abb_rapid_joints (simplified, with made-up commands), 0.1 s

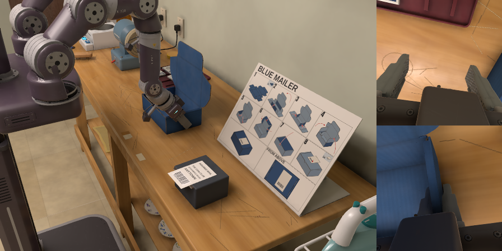R joints -10 48 30 104 8 -38 1, 488 -134 24, 58 1 -81, 1 -100 0, 14. L joints 5 40 24 86 0 27 0, 499 227 98, 6 0 -100, 9 -100 0, 92. Torso joints 750. Base. Camera -54 -1175 724, 40 76 -52, 88 -47 0
T_ROB_R: MoveAbsJ [-9.9,48.3,30.0,104.3,8.5,-38.3,0.8], v10, fine, tool0;
T_ROB_R: g_MoveTo 14.0;
T_ROB_L: MoveAbsJ [4.9,39.7,23.9,85.5,0.3,27.3,0.2], v10, fine, tool0;
T_ROB_L: g_MoveTo 91.9;
Set_torso [750.4];
Set_base [0.0,0.0,0.0];

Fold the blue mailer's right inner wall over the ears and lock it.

T_ROB_R: MoveAbsJ [-9.9,50.2,30.7,103.0,7.9,-40.2,1.1], v80, fine, tool0;
T_ROB_R: g_MoveTo 9.7;
T_ROB_L: MoveAbsJ [5.7,48.2,20.4,75.0,-0.5,29.3,2.0], v500, fine, tool0;
Set_torso [749.2];
Set_base [-0.1,0.0,0.0];
